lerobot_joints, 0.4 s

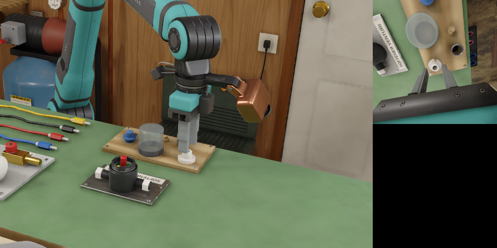R joints -4 19 80 0 80 -38, 850 62 52, 0 0 -100, -67 74 0, 34. Camera 1758 -391 566, -81 40 -42, 42 91 6
{"j1.pos": -4.5, "j2.pos": 19.2, "j3.pos": 80.3, "j4.pos": 0.0, "j5.pos": 80.0, "j6.pos": -37.6, "grip.pos": 31}

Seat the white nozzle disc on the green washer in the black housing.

{"j1.pos": -4.5, "j2.pos": 19.4, "j3.pos": 81.9, "j4.pos": 0.0, "j5.pos": 78.3, "j6.pos": -37.6, "grip.pos": 31}
